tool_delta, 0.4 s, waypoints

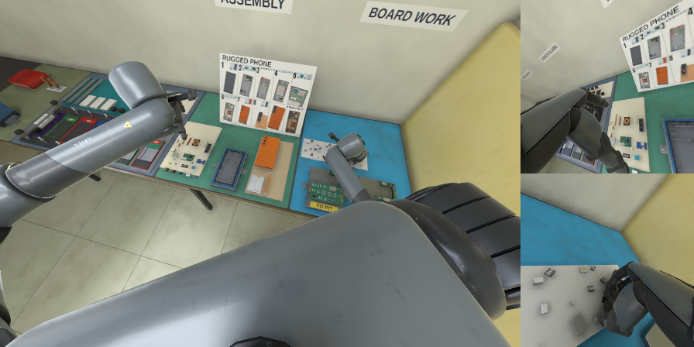R 402 672 434, 1 100 0, 89 -1 45, 0, tips 17 35 107, 25 57 109, 6 44 75, -13 41 67. L -253 408 409, 0 100 0, 34 0 -94, 96, tips 17 13 122, 29 -106 123, 6 -107 125, -18 -107 121. Base. Camera 676, 0 88 48, 100 0 0

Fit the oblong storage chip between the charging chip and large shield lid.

R500499494502500499500t501504498i500497498m500500495r500500495 L500500500 B500500501
